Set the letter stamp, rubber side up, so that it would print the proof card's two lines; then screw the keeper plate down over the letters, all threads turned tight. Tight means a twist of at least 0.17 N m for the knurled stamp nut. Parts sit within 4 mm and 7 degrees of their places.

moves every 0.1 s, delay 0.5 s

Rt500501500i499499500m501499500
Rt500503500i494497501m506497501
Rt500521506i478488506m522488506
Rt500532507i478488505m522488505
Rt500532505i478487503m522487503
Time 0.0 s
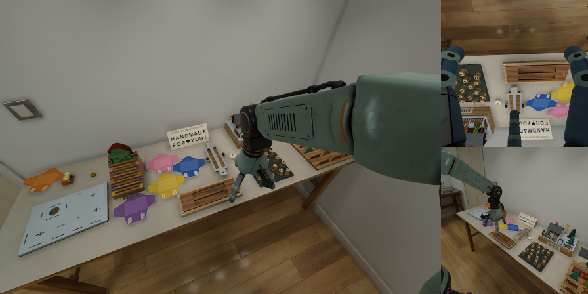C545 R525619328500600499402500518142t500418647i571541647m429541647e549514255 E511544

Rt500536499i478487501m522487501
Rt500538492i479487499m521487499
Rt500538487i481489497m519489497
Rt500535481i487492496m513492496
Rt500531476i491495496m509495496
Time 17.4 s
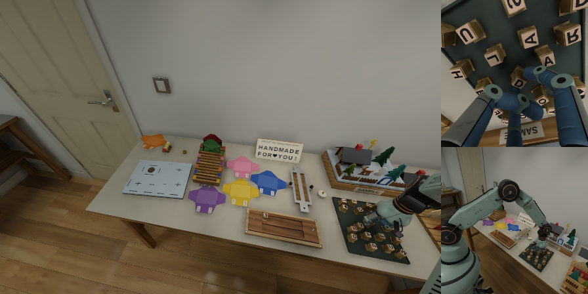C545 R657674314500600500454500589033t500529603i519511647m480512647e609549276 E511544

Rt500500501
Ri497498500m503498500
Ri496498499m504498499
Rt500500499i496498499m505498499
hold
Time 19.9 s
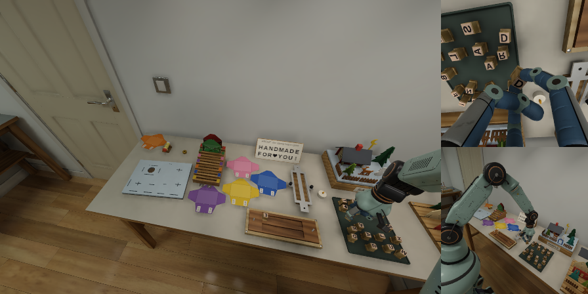C545 R624658317501600500428501570026t500529602i515509647m485508647e587530271 E511544

R438501504500484500500
R437502505499484500500
R439503505499484501500
R448508504500485501500
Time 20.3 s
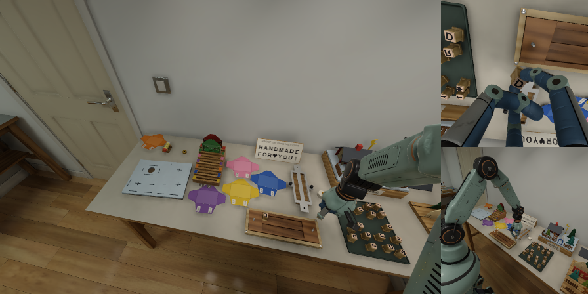C545 R596658318501600499413502550026t500529602i515509647m485508647e574525271 E511544

R459513503500487501500
R477517502
R492518501500498501500
R500512500
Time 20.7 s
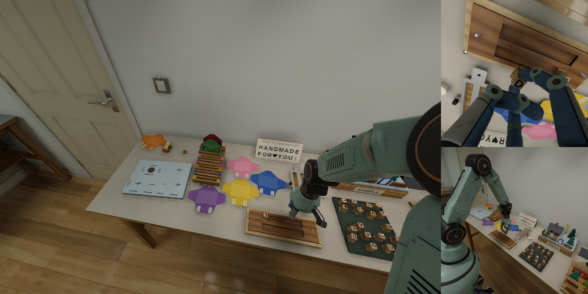C545 R569659320502600499404503528026t500529602i515509647m485508647e562524272 E511544

hold
hold
hold
R498502501499498500500
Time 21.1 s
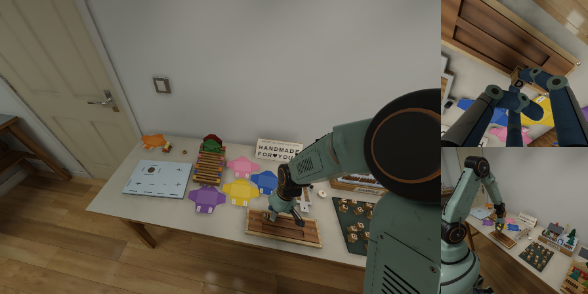C545 R558665321502600499401502516026t500529602i515509647m485508647e557527277 E511544

R496503501499497500500
R496504501500497500500
R498504500
R500505500
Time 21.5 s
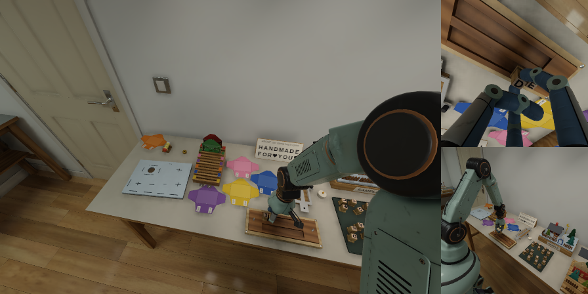C545 R558666321502600499401502516026t500529602i515509647m485508647e557528278 E511544

R500505500
R499504500
R499504500
R499503500
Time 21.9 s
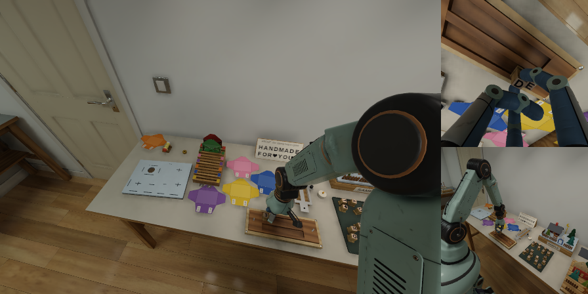C545 R557668321502600498401502512026t500529602i515509647m485508647e557529279 E511544

R499501500
hold
hold
Rt500500501i503502500m497502500
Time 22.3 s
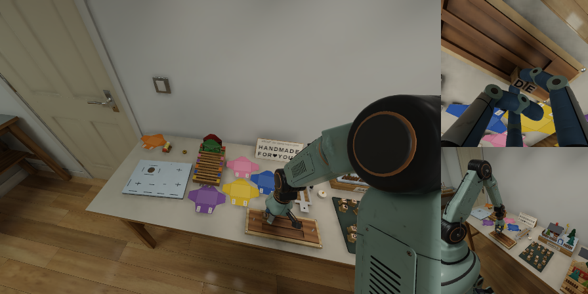C545 R556670321502600498401502512026t500529602i515509647m485508647e556530281 E511544

hold
hold
Ri503502500m497502500
Rt500500499i502501500m498501500
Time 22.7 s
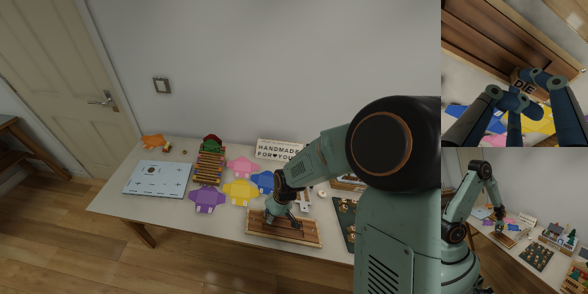C545 R556670321502600498401502512026t500529602i515509647m485508647e556530281 E511544

hold
hold
Rm500500499
Rt500500501
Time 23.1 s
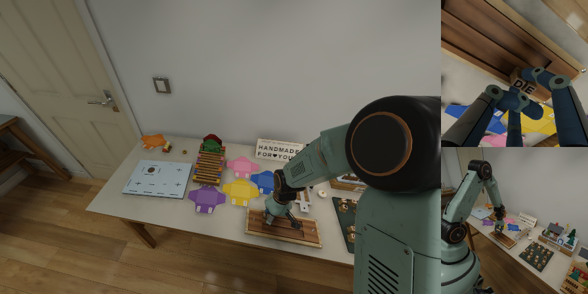C545 R556670321502600498401502512032t500529603i518511647m481511647e556530281 E511544

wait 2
Rt500500499
R500498500500501500500
R502488500500503500500
R508479498500507500500t500500501
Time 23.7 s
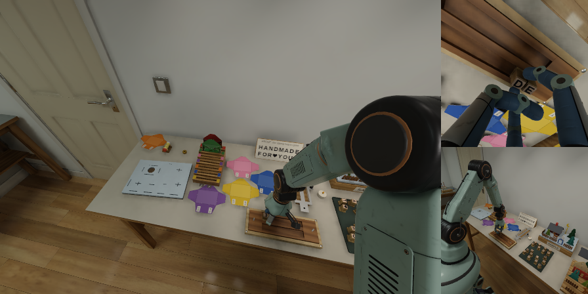C545 R556670321502600498401502512033t500529603i519512647m481511646e556530281 E511544

R526480494500517500500
R544487490500527500500
R556493489501531500500
R560496489501532500500t500500499
R561498487500531500500
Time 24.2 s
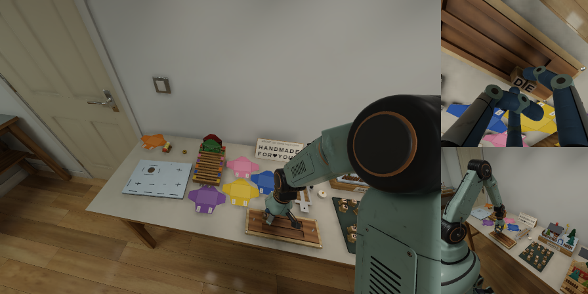C545 R557667321502600498401502515033t500529602i519512647m481511646e557527277 E511544

R561500487500530499500
R561500488500530499500
R561500488500530499500
R560501487500530499500
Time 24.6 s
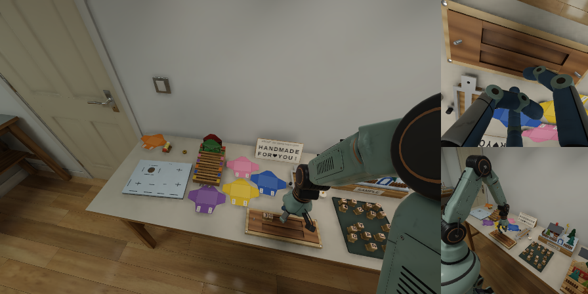C545 R576662317501600499415501552033t500529603i519512647m481511646e567524272 E511544

R560501487500530499500
R561502488501530499500
R560504488501530500500
R553507489500528500500
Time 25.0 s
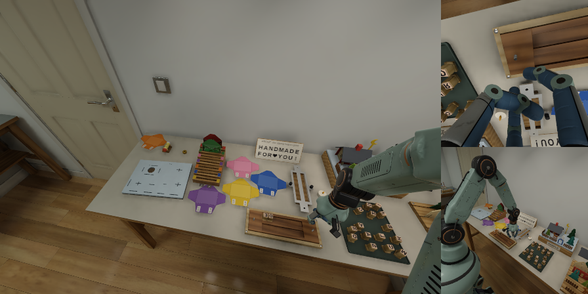C545 R603661312500600499447501585033t500529602i519512647m481511646e579526270 E511544

R543510491500525499500
R527514495500518499500
R513515497500511499500
R504509499500505499500
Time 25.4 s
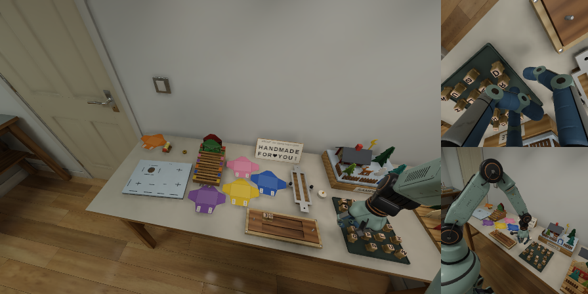C545 R629662306500600500490500599033t500529602i519512647m481511646e593531268 E511544

R500503500
R499500500500500500500
hold
hold
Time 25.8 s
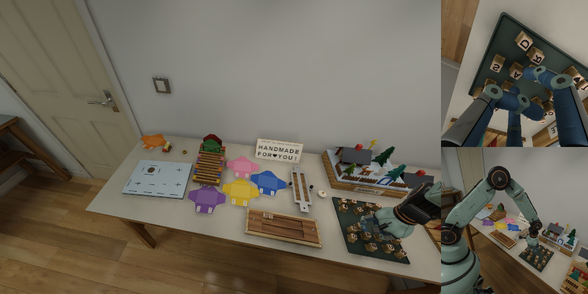C545 R645667303499600500522500597033t500529602i519512647m481511646e601537269 E511544

R499505500
R499509500
R499510500
R500510500
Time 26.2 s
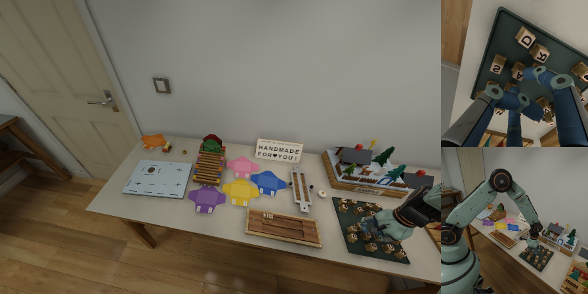C545 R645668303500600500525500597033t500529602i519512647m481511646e602537270 E511544

R500508500
R500504501
R500502501
R500501500
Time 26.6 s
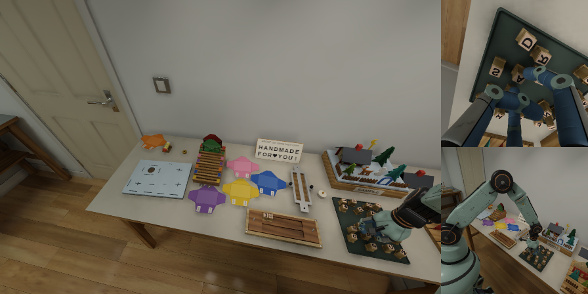C545 R645671303500600500525500597033t500529602i519512647m481511646e603539271 E511544

hold
hold
Ri498498500m503499500
hold
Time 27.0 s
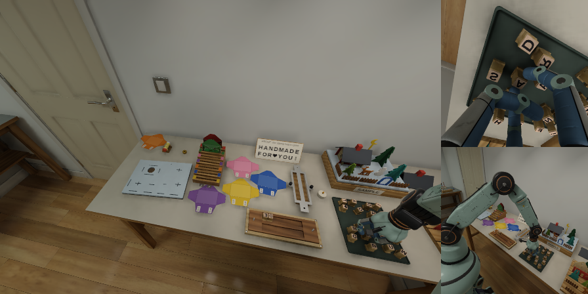C545 R645674303500600500525500597033t500529602i519512647m481511646e604540272 E511544

Ri498498500
Ri497498500m502498501
Ri497498500m502498501
Ri497498499m503498500
Ri497498499m504498499
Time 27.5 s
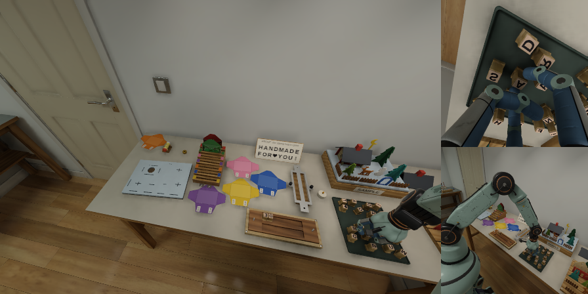C545 R645674303500600500525500597031t500529602i518511647m482511646e604540272 E511544

Ri495498499m505499499
Rm506499499
Ri494499498m506499498
Ri493499497m507500497
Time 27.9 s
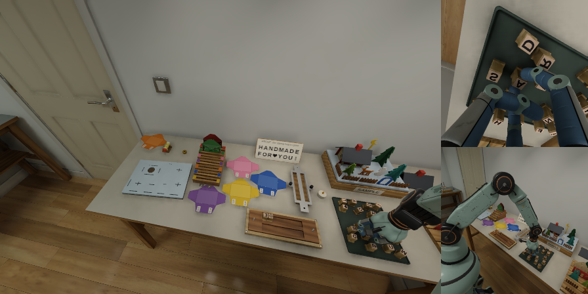C545 R645674303500600500525500597028t500529602i516509647m483509648e604540272 E511544

Ri493500498
R500498500i493501497m508501497
R500487500
R497474500500498500500
R485468503500489500500
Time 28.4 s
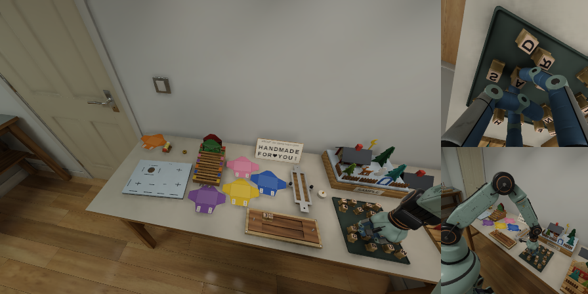C545 R645674303500600500525500597026t500529602i515508647m485508647e604540272 E511544

R469468506500478499500
R454478510499471499500
R443488512499467500500
R439496513499467500500
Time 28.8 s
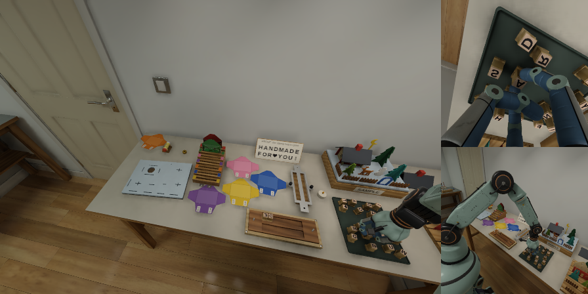C545 R645668303500600500524500597026t500529602i515509647m485509647e601537269 E511544

R438498513499468500500
R439499513499469500500
R439500513500469500500
R439501513500468501500
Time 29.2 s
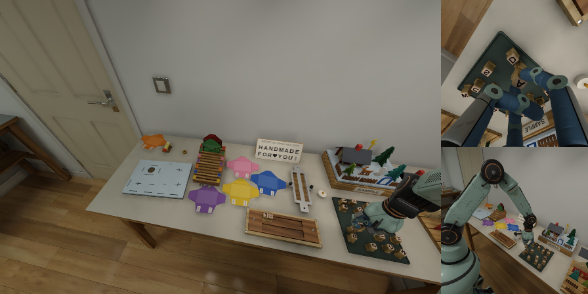C545 R627658307501600500484500599026t500529602i515509647m485509647e588527267 E511544

R438501513499468501500
R439502513499468500500
R441503512499467500500
R450508510499470500500
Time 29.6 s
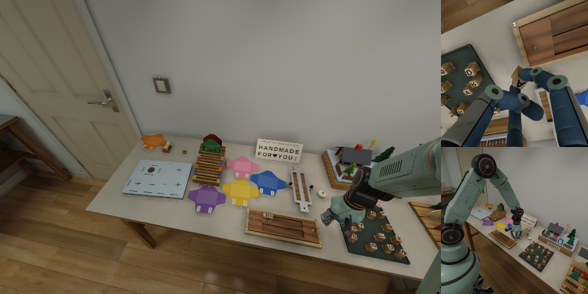C545 R600658312503600500441502581026t500529602i515509647m486509647e575523268 E511544

R462514508499474501500
R479518505499484501500
R494518502
R500511501
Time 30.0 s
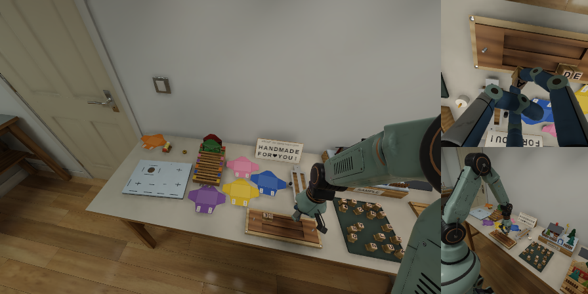C545 R573659318504600499409504542026t500529602i515509647m486509647e563523270 E511544

R501504500
hold
hold
R498501501
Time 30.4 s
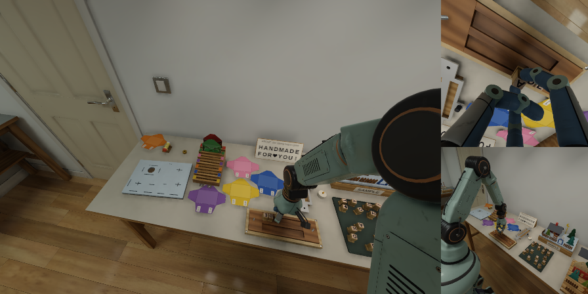C545 R563665320504600499402504518026t500529602i515509647m486509647e559527277 E511544

R496502501
R497504501
R499505500
R500505500
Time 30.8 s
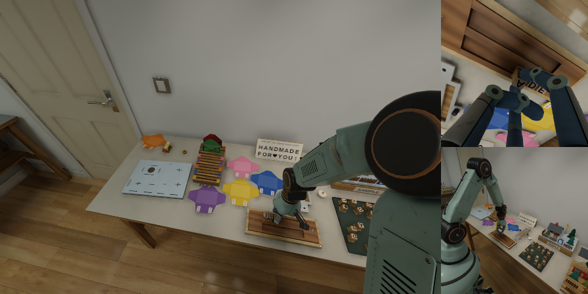C545 R563667320503600499402503519026t500529602i515509647m486509647e559528278 E511544

R499505500
R499504500
R499504500
hold
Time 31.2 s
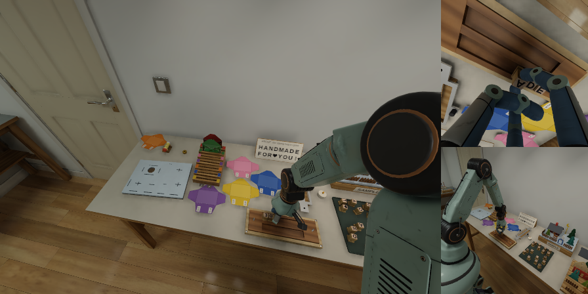C545 R562668320503600499402503519026t500529602i515509647m486509647e559529279 E511544

R499501500
hold
hold
hold
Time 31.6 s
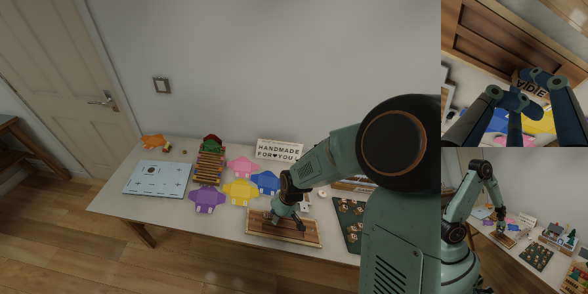C545 R561670320503600499402503519026t500529602i515509647m485509647e559530280 E511544

Ri503502500m497502500
hold
hold
Ri503502500m497502500
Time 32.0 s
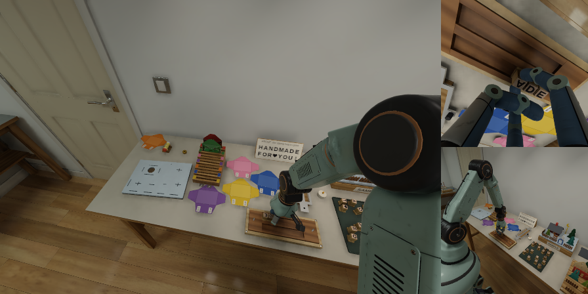C545 R561670320503600499402503519026t500529602i515509647m485509647e558530280 E511544

Ri502501500m498501500
hold
hold
hold
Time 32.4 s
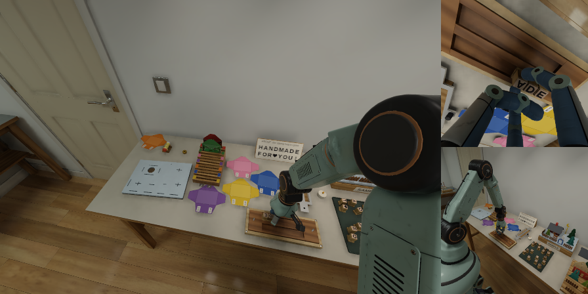C545 R561670320503600499402503519030t500529602i518511647m483511647e558530280 E511544

hold
R502489500500503499500m499499499
R507479501500508500500
R523479503501518500500
R542487505501527500500
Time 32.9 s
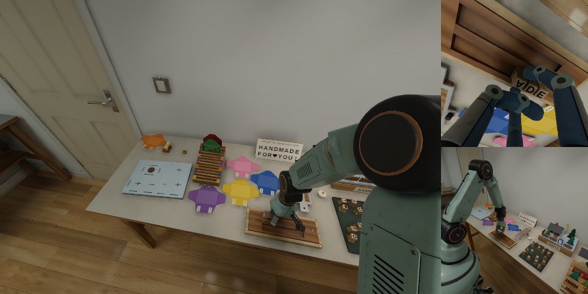C545 R561670320503600499402503519033t500529602i519512647m481512647e558530280 E511544

R554493507501532500500
R559496508501533500500
R560498507501532500500
R560499507501531500500
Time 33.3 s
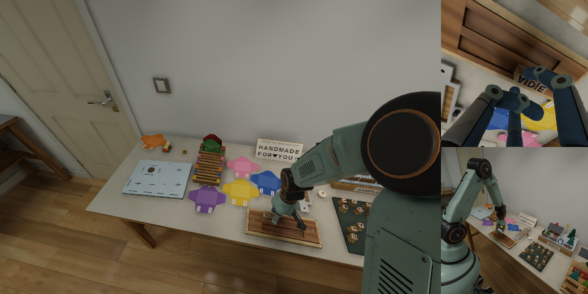C545 R564665320503600499404504527033t500529602i520512647m481511646e561526276 E511544

R561499507501530500500
R560499507501530500500
R560500507501530500500
R560500508501530499500
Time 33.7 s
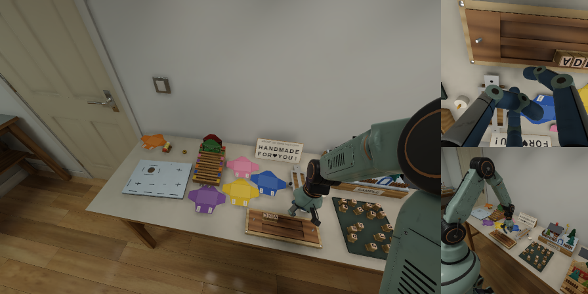C545 R587662323502600499427502568033t500529602i520512647m480511646e571528276 E511544

R559500508500529499500
R559500507500530500500
R559501507501530500500
R559502507501530499500
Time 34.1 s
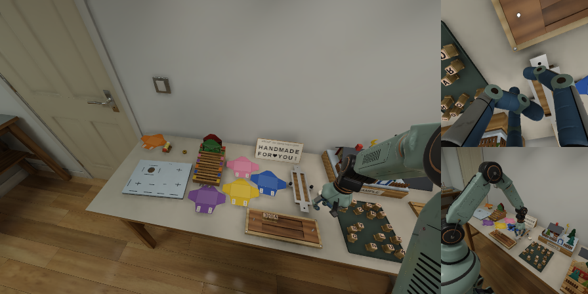C545 R613661326501600499465501594033t500529602i520512647m480511646e584534277 E511544

R559503507501531499500
R558504507501532500500
R551507507501530500500
R542510506501526500500
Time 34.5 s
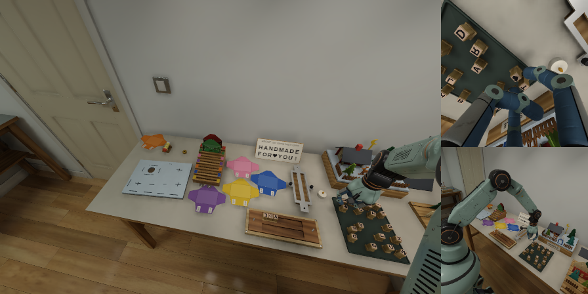C545 R639661330500600499510501600033t500529602i520512647m480511646e597543279 E511544

R526513504500519499500
R512514502500512499500
R504509501
hold
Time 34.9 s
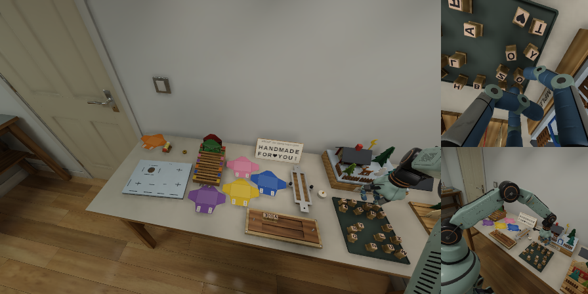C545 R664663333500600500554501584033t500529602i520512647m480511646e611558281 E511544

hold
hold
R500504499
R501509498
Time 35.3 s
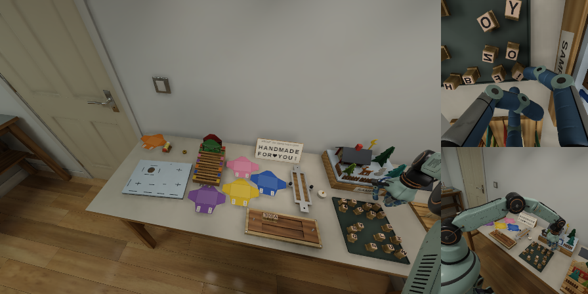C545 R674668334500600499573501568033t500529602i520512647m480511646e616567282 E511544

R501511498
R500510499
R500508500
R500505501
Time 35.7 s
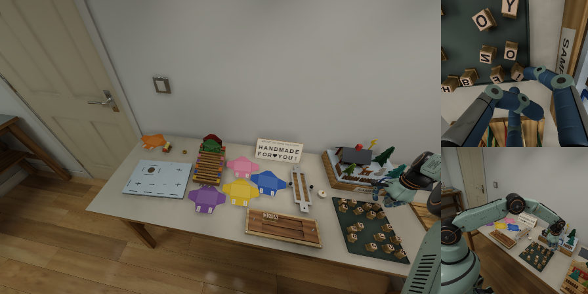C545 R674669334500600500573500568033t500529602i520512647m480511646e616567282 E511544

hold
R500500500
hold
hold
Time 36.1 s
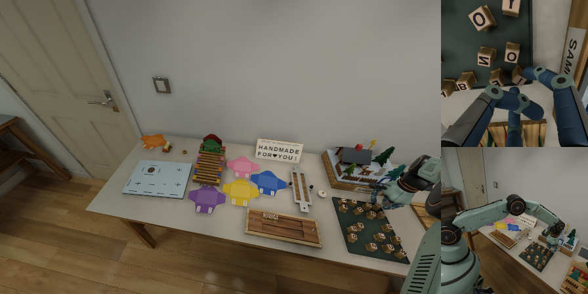C545 R674673333500600500573500568033t500529602i520512647m480511646e616570282 E511544

Ri498498500m503499500
hold
hold
Ri497498500m503499501
Ri497498500m502498501
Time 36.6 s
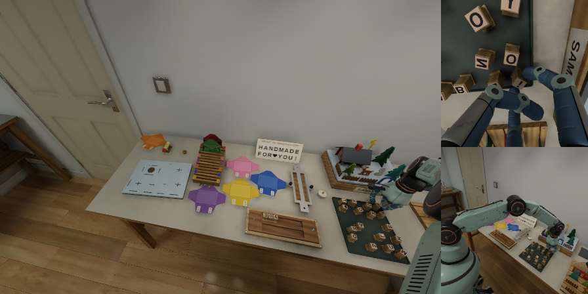C545 R674674334500600500573500568033t500529602i520512647m480511646e617570282 E511544

Ri496498500m502498501
Ri496498499m503498499
Ri495498498m505498498
Ri494498498m506498498
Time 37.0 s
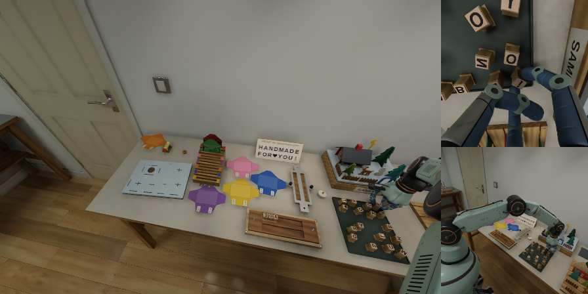C545 R674674334500600500573500568029t500529602i517510647m483510647e616570282 E511544

Ri494499498m506499498
Ri493499498m507499498
Ri493500497m508500497
R500498500i492501497
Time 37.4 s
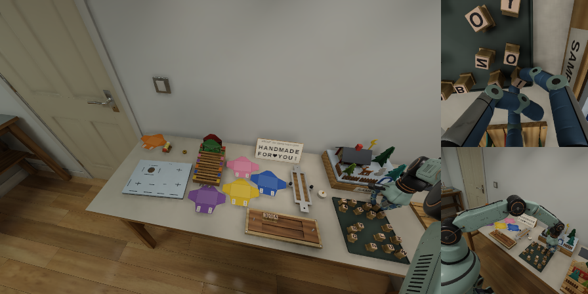C545 R674674334500600500573500568026t500529602i515508647m484508647e616570282 E511544

R500487500
R498474499500501500500
R486467497500504500500
R471467495500507501500
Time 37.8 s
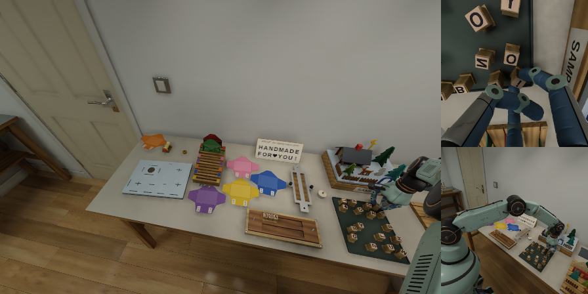C545 R674674333500600500573500568025t500529602i515508647m485508647e616570282 E511544

R454478493500510501500
R442489491500512500500
R436496490500513500500
R436498489499513501500
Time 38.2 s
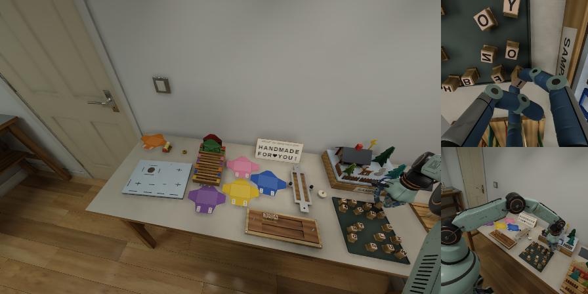C545 R672665333500600500575500566026t500529602i514509647m485509647e613562281 E511544

R437499489499513502500
R437500490500513501500
R436500490500513501500
R436500489499513501500
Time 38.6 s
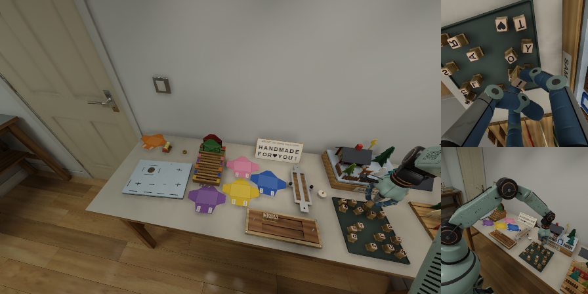C545 R649658330501600501585499553026t500529602i514509647m485509647e600544278 E511544

R436500489499513501500
R437500490500513501500
R436500490500513502500
R436500490500513502500
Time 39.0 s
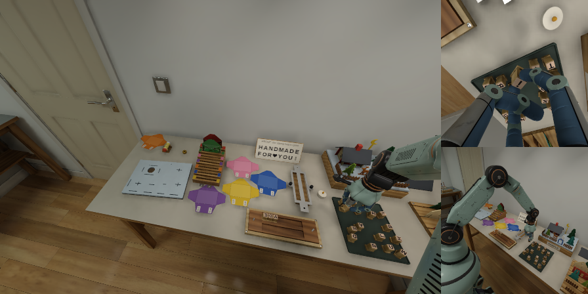C545 R622658325500600500594500535026t500529602i514509647m485509647e586532275 E511544

R437501490499513501500
R437502490499513501500
R437502490500513501500
R437503490500513501500
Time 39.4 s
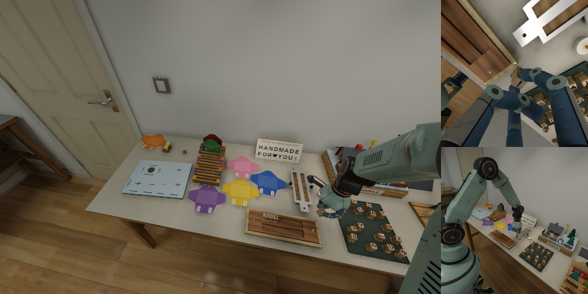C545 R594658320500600500599500516026t500529602i514509647m485509647e573525272 E511544

R446507491500512501500
R457513494500511502500
R476517497
R492518499499502501500
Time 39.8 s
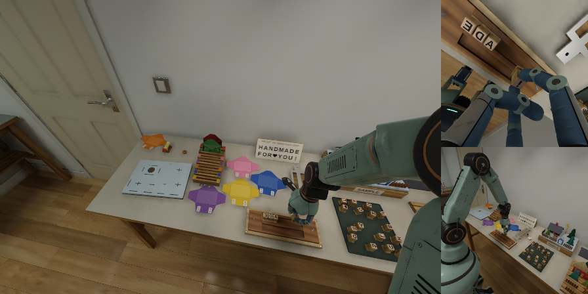C545 R566658316500600500600500497026t500529602i514509647m485509647e561522269 E511544

R499512500
hold
hold
hold
